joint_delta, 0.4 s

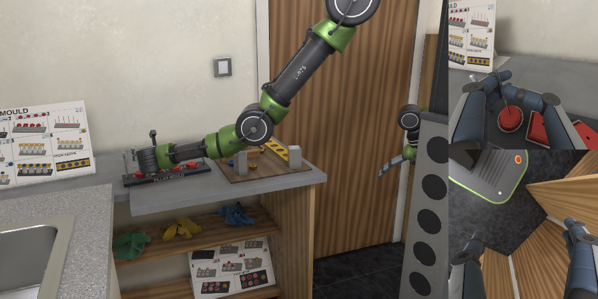R joints -37 -42 129 -4 -109 -2, 180 -159 824, 26 16 -95, 72 62 30, 126, tips 0 -75 146, 12 74 147, -12 74 147. L joints 53 32 46 78 -81 -9, 643 634 957, 96 18 -19, 16 -98 -13, 0, tips 0 -22 123, 12 -27 149, -12 -24 148. Torso joints 678. Base. Camera -605 881 1384, 86 -39 -33, -43 -90 -6

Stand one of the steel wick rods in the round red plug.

Rt500500500i500500500m500500500 L500500500500500500501t500500499i500492500m500491500 B500500500
